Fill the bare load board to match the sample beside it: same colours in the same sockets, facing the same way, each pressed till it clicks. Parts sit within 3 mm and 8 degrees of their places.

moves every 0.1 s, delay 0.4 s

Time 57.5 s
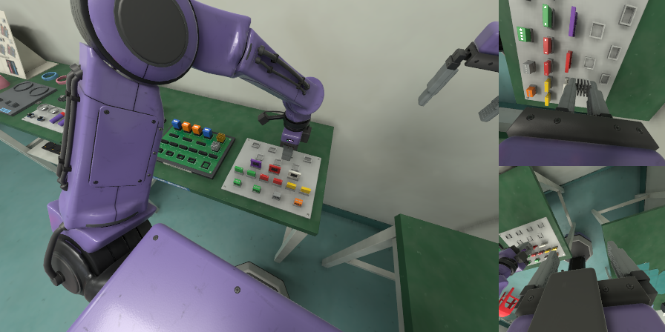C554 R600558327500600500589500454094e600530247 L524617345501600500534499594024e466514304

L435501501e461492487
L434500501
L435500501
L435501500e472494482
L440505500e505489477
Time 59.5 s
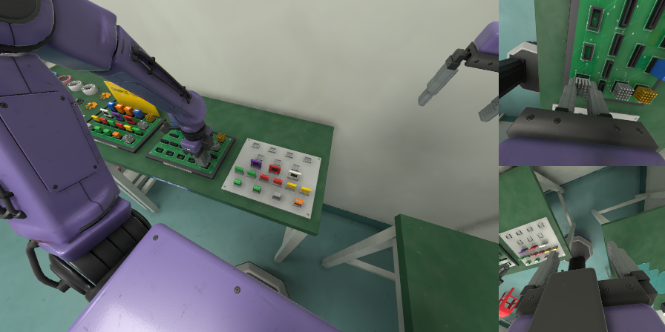C554 R600558327500600500589500454094e601529247 L460627345500600500534500594024e445506296

L500512499
hold
hold
hold
L500505500
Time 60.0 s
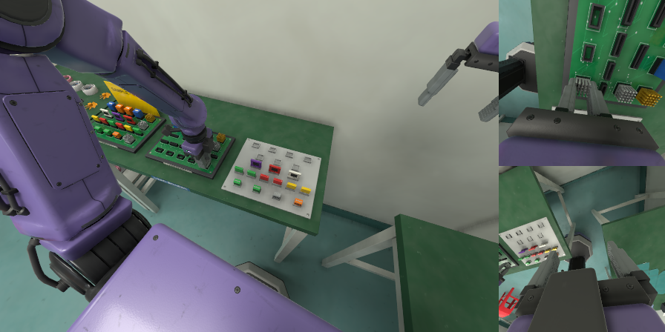C554 R600558327500600500589500454094e601530248 L460630346500600501535499594024e445507298

L500501500499500500510
L500499500
L500495500
L503484499
L508475498
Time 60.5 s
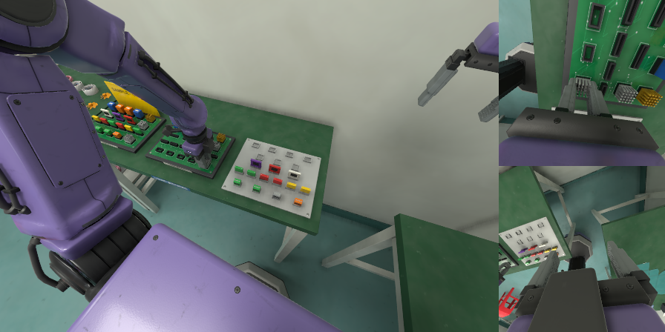C554 R600558327500600500589500454094e601530248 L460630345500600500535500594034e445508298

L524473497
L540478494500500500487
L556488491
L565494490
L569499489e539504498
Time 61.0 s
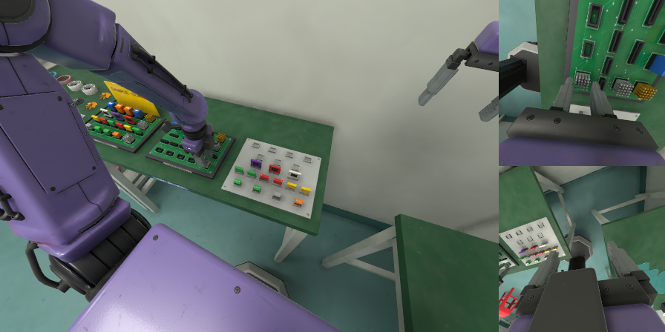C554 R600558327500600500589500454094e601529248 L463623345500600500535500594034e445505292

L570500489
L569501488
L570501488
L570501488
L570500489
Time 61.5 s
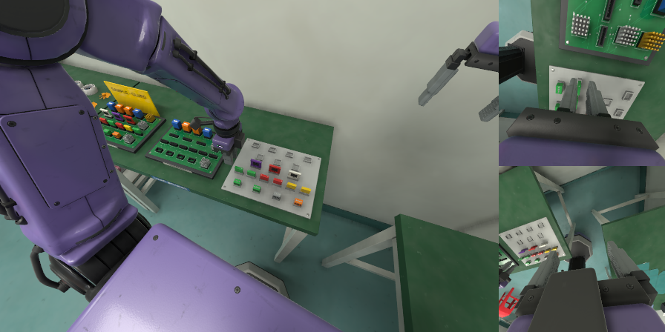C554 R600558327500600500589500454094e600529247 L490620341499600500535500594021e460505290

L567500489e526515509
L564501490e521516514
L554502491e514516518
L543503494e514515514
L526507496e510511510
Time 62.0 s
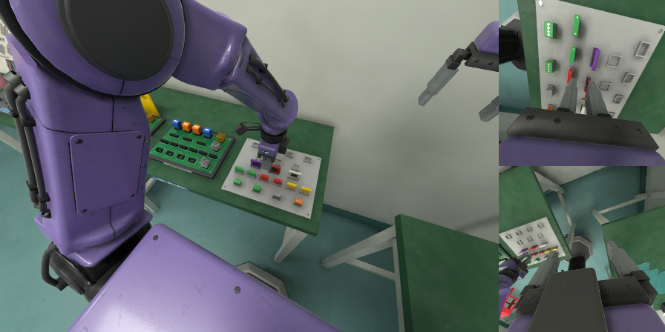C554 R600558327500600500589500454094e600529248 L522620335499600500535500594021e476511290

L512510499
hold
L500504501
hold
hold
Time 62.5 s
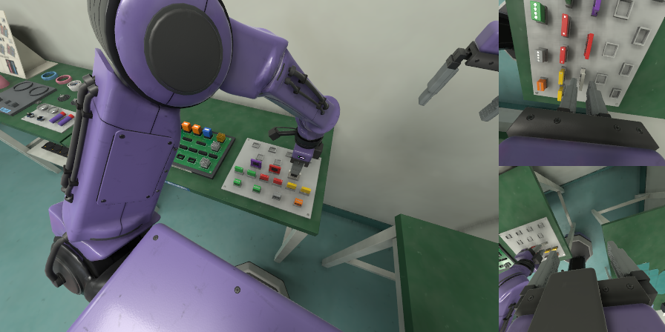C554 R600558327500600500589500454094e600529247 L537622333499600500535500594021e482516295

hold
L500506500500499500500
L499511499
L499513499
L500509500
hold
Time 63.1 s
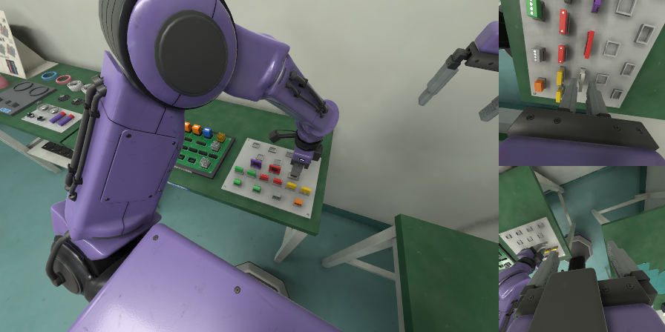C554 R600558327500600500589500454094e600529248 L537624333500600500534500594021e482517296

hold
hold
L500500500500500500479
hold
hold
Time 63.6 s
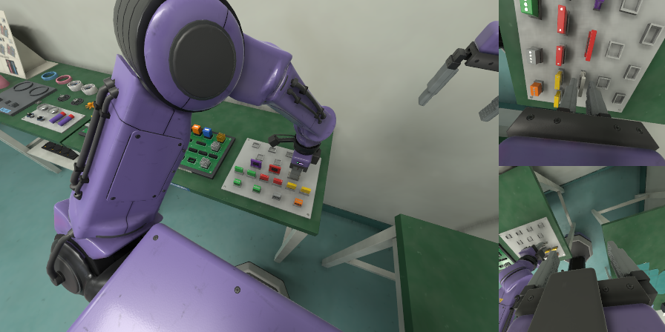C554 R600558327500600500589500454094e600529247 L537627333500600500534500594021e483518297

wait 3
L500491500
L499481500
L494466502
L486460505
L469465513
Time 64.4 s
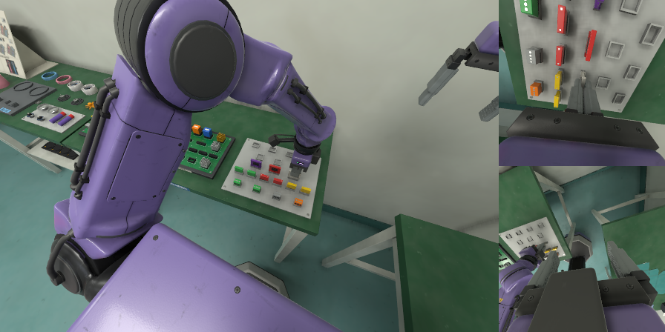C554 R600558327500600500589500454094e600529247 L537626333500600500534500594006e483518297

L453478520
L441490525
L437497527
L436500527
L436501527
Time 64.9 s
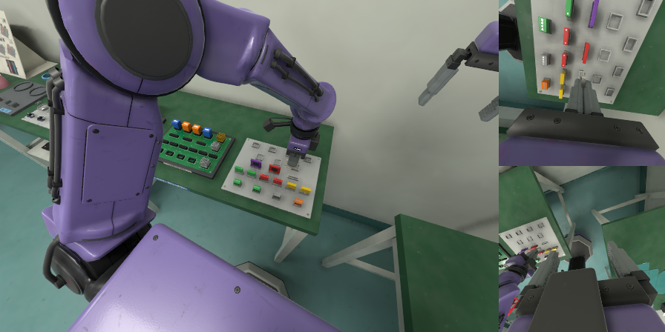C554 R600558327500600500589500454094e600529248 L528613337500600500534500594006e472511295

L436500527
L437500527e466498504
L436500527
L436501527
L436500527
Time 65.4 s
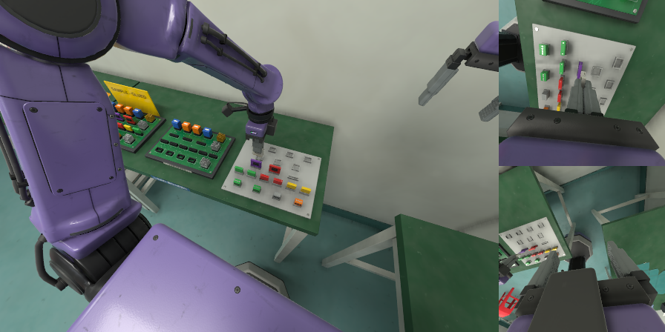C554 R600558327500600500589500454094e600529248 L500612349501600500534500594006e454508298

L437500528
L436500528
L436500528
L436500528
L436500527
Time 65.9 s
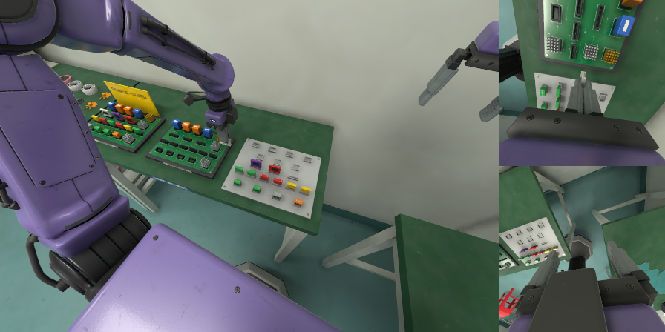C554 R600558327500600500589500454094e601529247 L473612360501600500534500594006e439509300

L435500527
L436501527
L438503527
L444508524
L458516518
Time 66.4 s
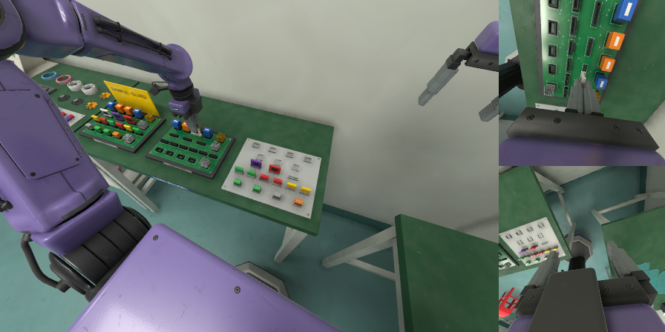C554 R600558327500600500589500454094e601529247 L442612373501600500534500594006e425514303

L475523511
L489523505
L496519502
hold
hold
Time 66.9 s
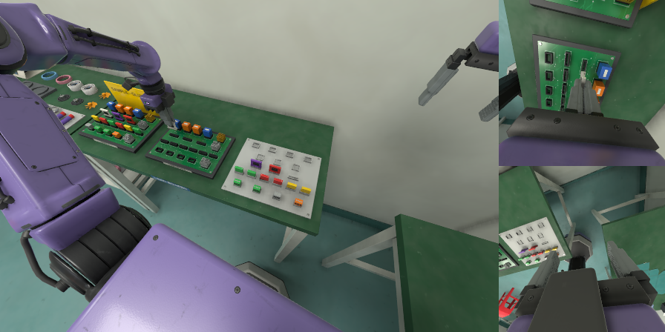C554 R600558327500600500589500454094e601529247 L424617381501600499534500594006e416522308

L500500500
L500500500
hold
L500501500
L500504500
L500507500500501500500
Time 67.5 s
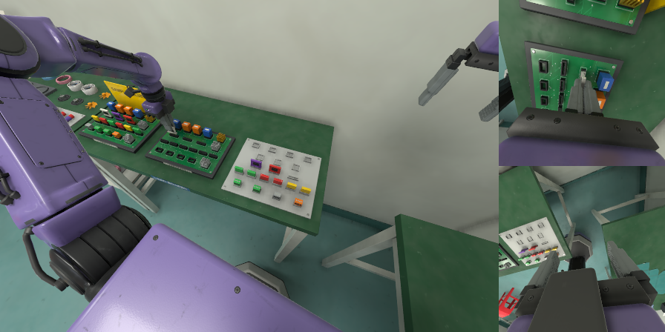C554 R600558327500600500589500454094e600529247 L423622382500600500534500594006e416524310

L500510500
L500510500
L501509500
L501507500
L500507500
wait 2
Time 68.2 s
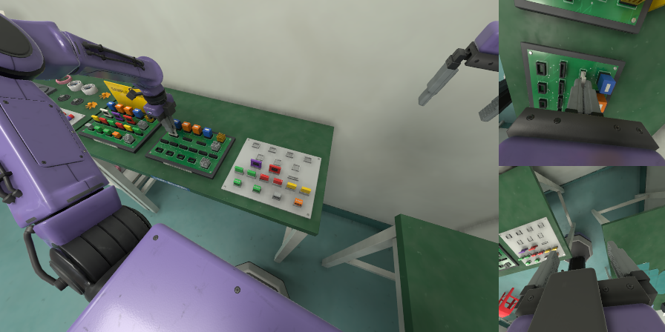C554 R600558327500600500589500454094e600529248 L423625382500600500535500594006e416525311

L500503500
L500500500500500500510
hold
hold
hold
L502497499
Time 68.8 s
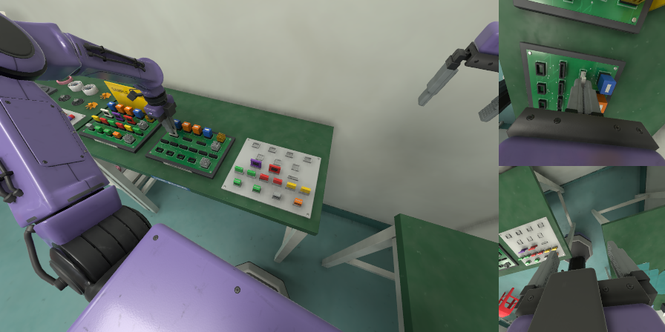C554 R600558327500600500589500454094e600530248 L423625382500600500535500594006e416525311

L509491496
L519486492
L532485485
L544490479500500500505
L553495476
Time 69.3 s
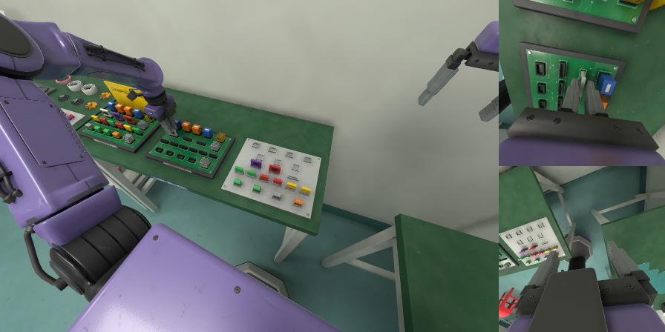C554 R600558327500600500589500454094e600529248 L423625382500600500535500594016e416524311

L558499474
L560500473
L561500472
L561500472
L561500472
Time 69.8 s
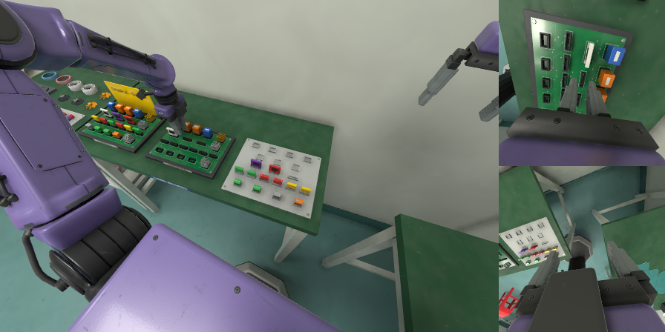C554 R600558327500600500589500454094e600529248 L440620374499600501535499594021e425517307

L561500472
L561500472
L561500473
L561500473
L559499474
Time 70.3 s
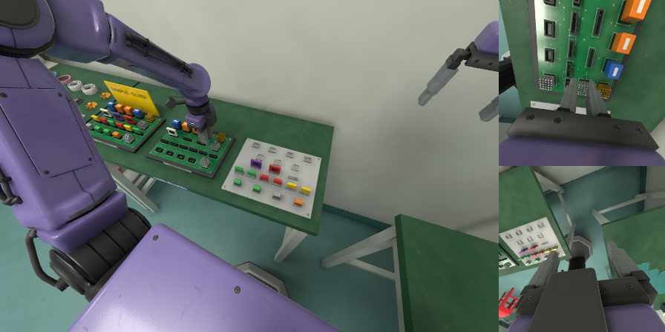C554 R600558327500600500589500454094e600529248 L466620362499600501535500594021e439511304

L556500475
L547501479
L538503483
L523506490
L511509495
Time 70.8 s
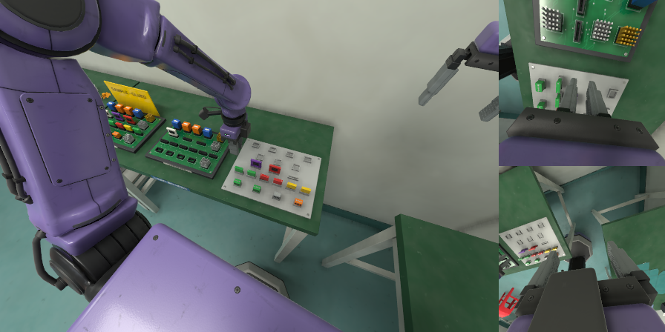C554 R600558327500600500589500454094e600529248 L495620349499600501535500594021e455510301

L502508500
L500504501
hold
hold
hold
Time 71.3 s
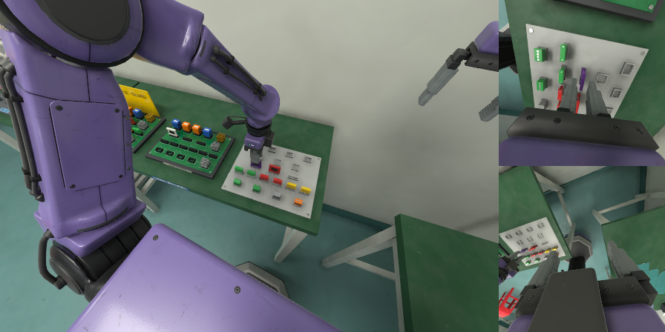C554 R600558327500600500589500454094e600529247 L505623345500600500535500594021e461511301

L500506500
L499511501500499500500
L499512500
L499508501
L500504500
hold
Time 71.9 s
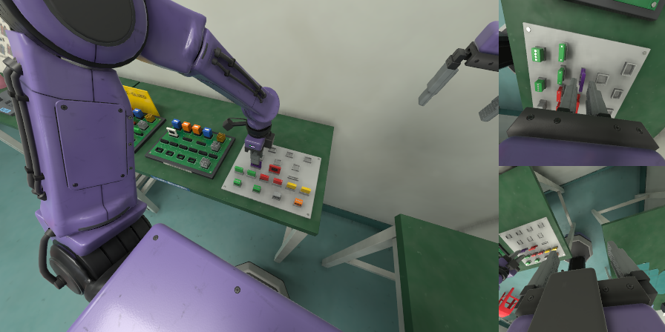C554 R600558327500600500589500454094e601529248 L505625345500600500535500594021e462512302

hold
L500500500500500500479
hold
hold
hold
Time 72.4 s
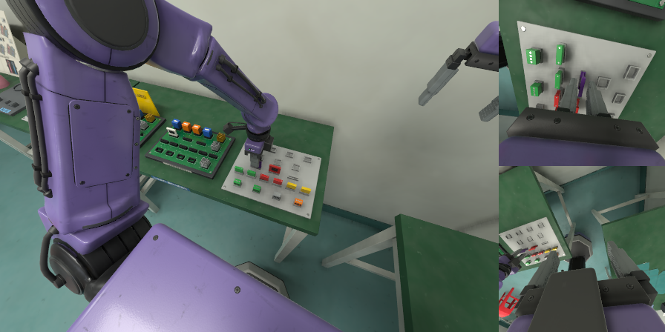C554 R600558327500600500589500454094e600529247 L505627345500600500534500594021e463513303

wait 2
L500491500
L499481500
L495467502
L487460505
L470465513
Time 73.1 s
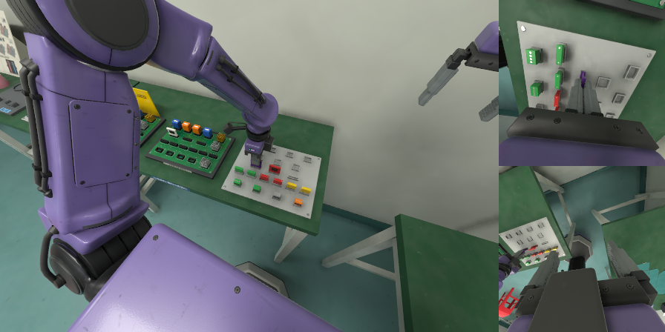C554 R600558327500600500589500454094e600529247 L505627345500600500534500594006e463512303

L455477521
L443490527499500500500
L439497529
L438500529
L438501528
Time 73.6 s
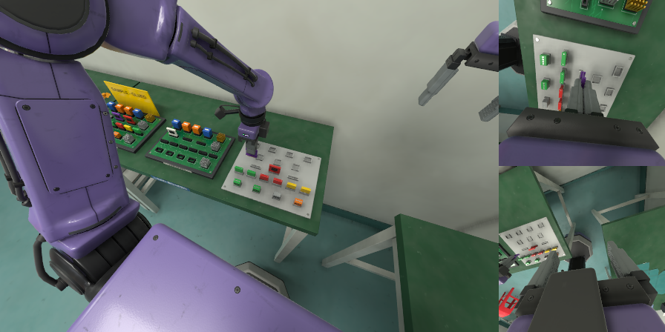C554 R600558327500600500589500454094e600529248 L496613349500600501534499594006e452508298

L438500528
L438500529
L438500529
L438501529
L441504528
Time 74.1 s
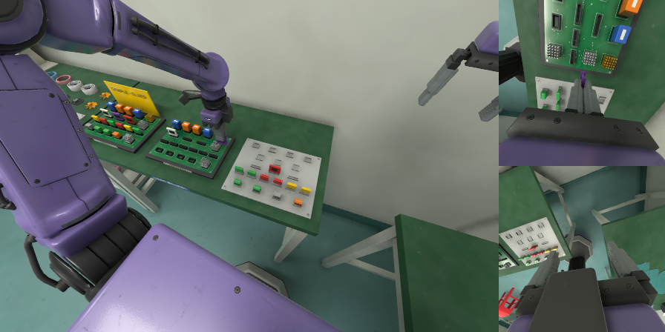C554 R600558327500600500589500454094e600529248 L470612361501600500534500594006e435510301

L446508526
L460517519
L475524511
L489524505
L497518502
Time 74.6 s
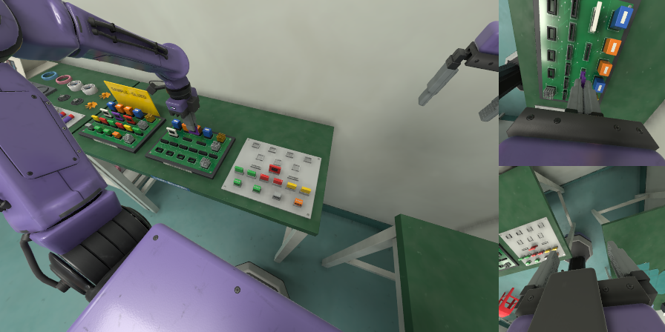C554 R600558327500600500589500454094e601529247 L444613373501600500534500594006e423516304

L500510500
hold
hold
hold
L501503500
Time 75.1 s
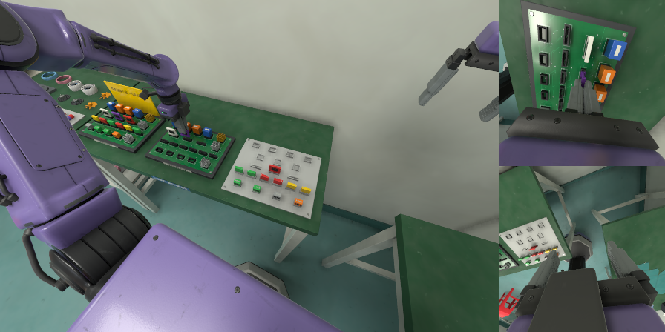C554 R600558327500600500589500454094e600529247 L437621376500600500534500594006e421520308

L501507500
L501510500
L500510500
L500509500
L501508499
hold
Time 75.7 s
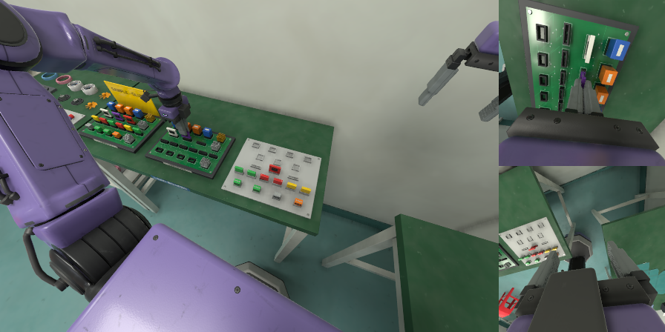C554 R600558327500600500589500454094e600529247 L437623376500600500534500594006e421521309

hold
hold
L500503500
L500500500499500500510
L500499500
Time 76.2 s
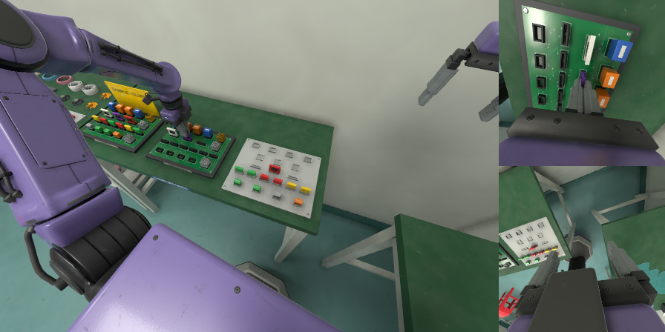C554 R600558327500600500589500454094e601530248 L437625377500600501534499594006e421521310

hold
hold
L502498499
L509492496
L519486491
L533485485
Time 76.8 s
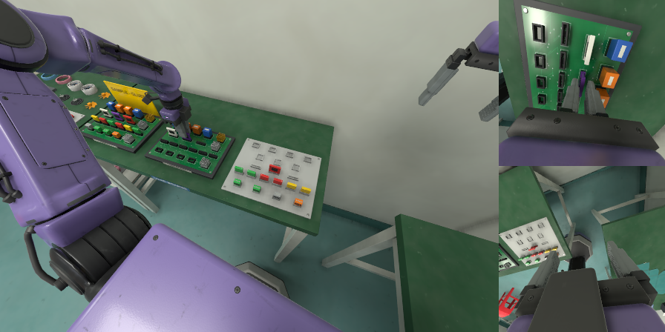C554 R600558327500600500589500454094e600529247 L437625376500600500534500594016e421521310

L544490479500500500505
L554495476
L559499474
L561500473
L562500471
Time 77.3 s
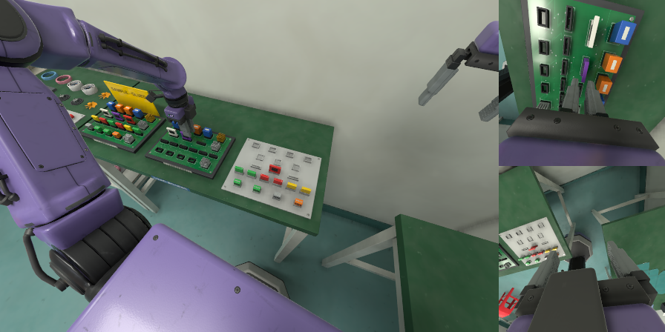C554 R600558327500600500589500454094e601529248 L447620372500600500534500594016e426517307

L562500471
L562500471
L562500472
L562500473
L562500472
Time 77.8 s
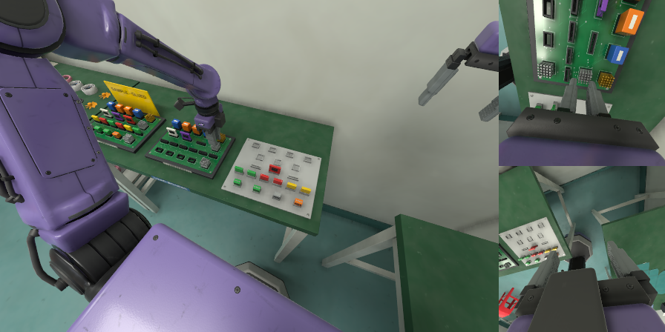C554 R600558327500600500589500454094e600529248 L476620359499600500534500594021e440512305

L562500472
L560500473
L557500475
L548501479
L538503483
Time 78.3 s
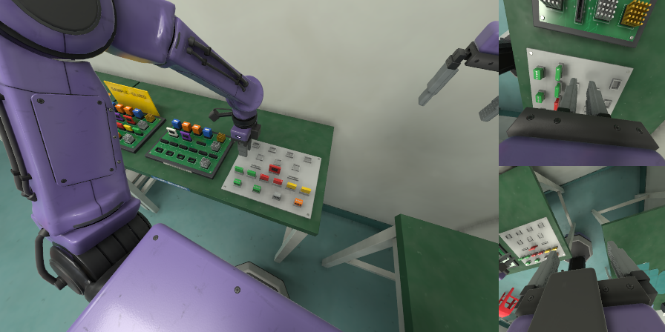C554 R600558327500600500589500454094e600529247 L503620347499600500534500594021e457510302

L523506490
L511509495
L503508500
hold
hold
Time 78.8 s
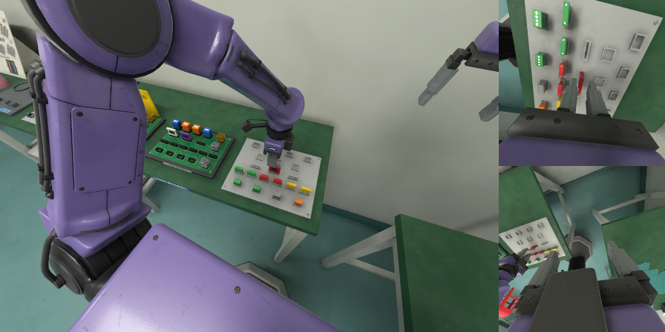C554 R600558327500600500589500454094e600529248 L520621339499600500534500594021e469513300

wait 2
L499506500
L499511500
L499513500
L500509501
hold
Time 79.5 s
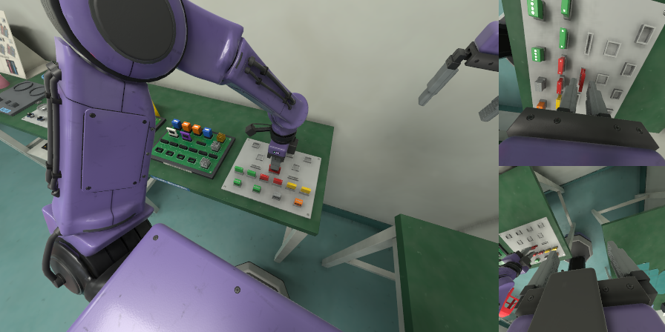C554 R600558327500600500589500454094e600529248 L521623339500600500534500594021e470514301

hold
hold
L500500499500500500479
hold
hold
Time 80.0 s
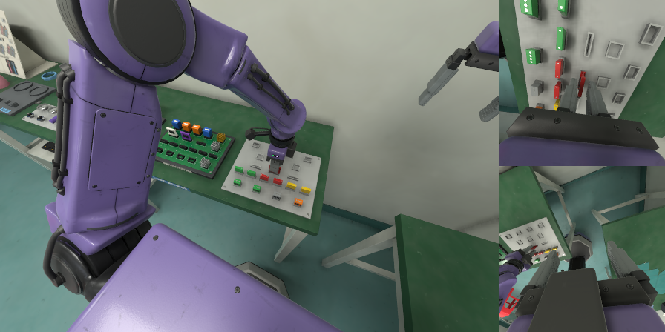C554 R600558327500600500589500454094e600529247 L521627339500600500534500594021e472515302

L500500500
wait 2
L500491500
L499481500
L494466503
L486459506
L470465514
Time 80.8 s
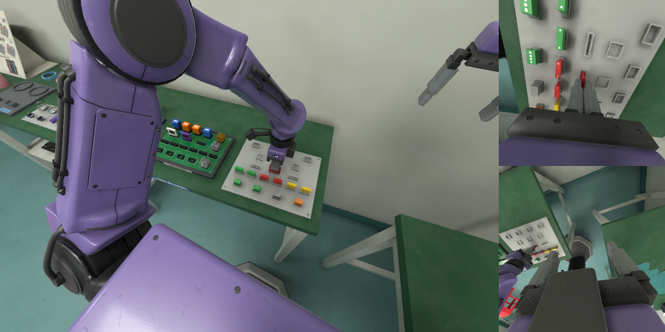C554 R600558327500600500589500454094e600529247 L521627339500600500534500594006e472515302

L453478521500500500500
L441491527e462493502
L437497529
L437499529
L438500529
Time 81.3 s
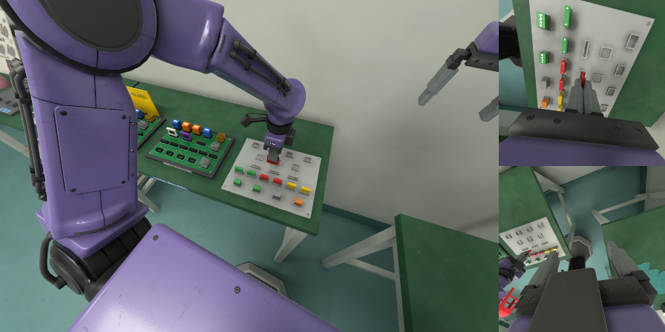C554 R600558327500600500589500454094e600529248 L514613342500600500534500594006e460509299

L437500528
L437500529
L436500529
L437501529
L440504528
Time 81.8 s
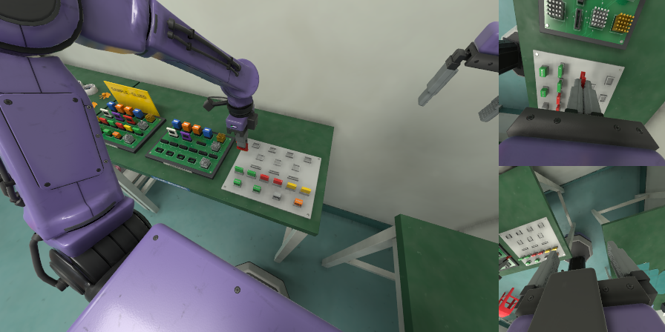C554 R600558327500600500589500454094e601530247 L488612355501600500535500594006e443509301

L445508526
L459516519
L475523511
L489524505
L497519502
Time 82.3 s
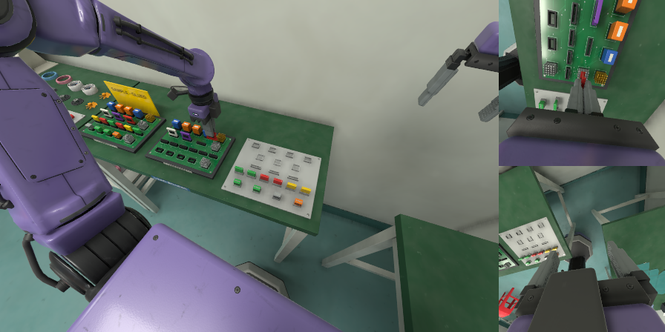C554 R600558327500600500589500454094e601530247 L461613367501600500535500594006e429513303

hold
L500504500
hold
hold
hold
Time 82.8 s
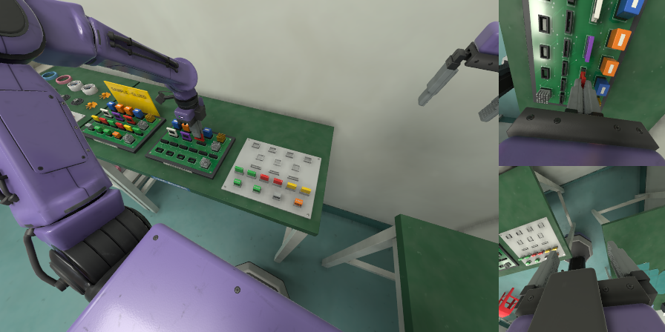C554 R600558327500600500589500454094e601529247 L452621371500600500534500594006e427517308

L500504500
L500508500
L500510500
L500510500
L500509500
L500507500
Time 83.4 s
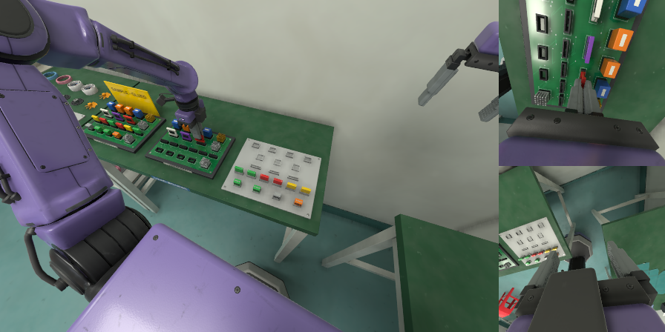C554 R600558327500600500589500454094e601530247 L451622371500600500534500594006e427517308

hold
hold
hold
L500503500
L500500499499500500510
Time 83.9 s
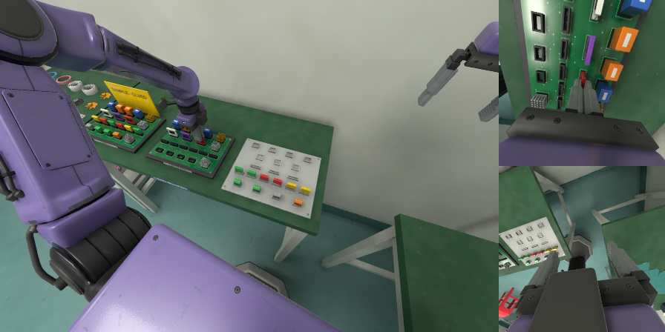C554 R600558327500600500589500454094e600530248 L452625372500600501535499594006e427518310

L500499499
hold
hold
L502498499
L508493496
L516487491
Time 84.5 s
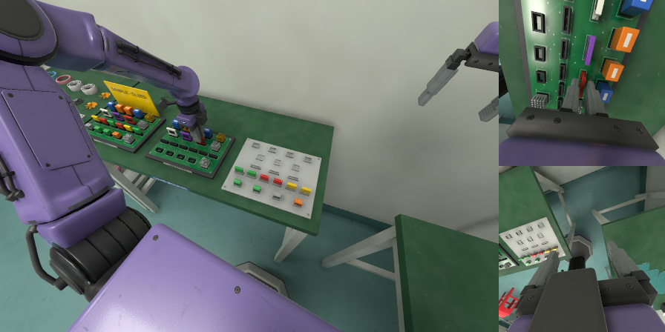C554 R600558327500600500589500454094e601529247 L452625371500600500535500594016e427518309

L528486483
L538489477500500500507
L547495472
L551498470
L553500468
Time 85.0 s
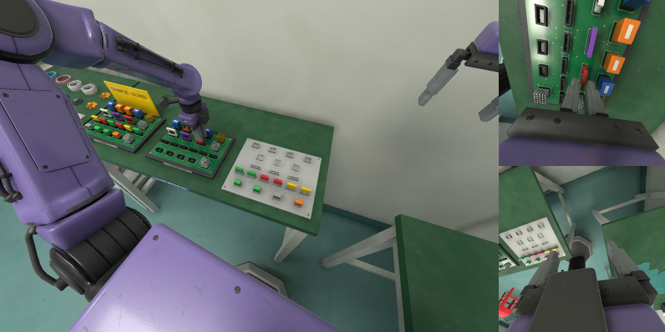C554 R600558327500600500589500454094e601529247 L456621368500600500535500594016e429516307

L553500468
L554500468
L554500468
L554500468
L554500468
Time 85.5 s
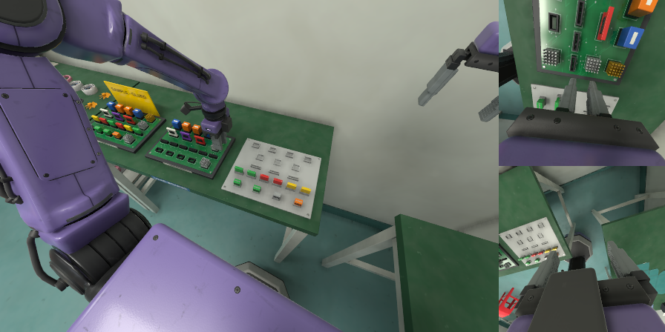C554 R600558327500600500589500454094e600529247 L478620355500600500534500594023e442511303

L554500468
L554500468
L554500468
L554499468
L552500469
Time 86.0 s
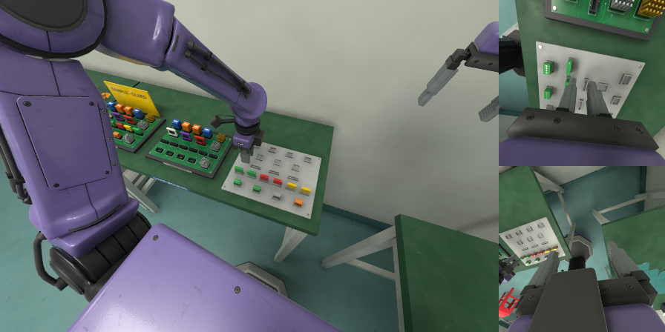C554 R600558327500600500589500454094e601529247 L502620341499600500534500594023e456509299

L549501471
L541505476
L532508482
L519511489
L508512495
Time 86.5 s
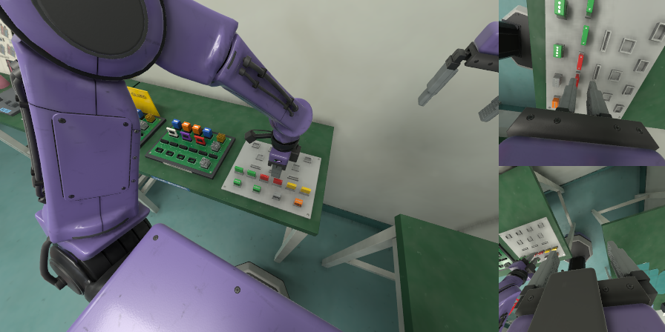C554 R600558327500600500589500454094e600529247 L525620328499600500534500594023e471511294

L501508500
L499504501
L500501501
hold
hold
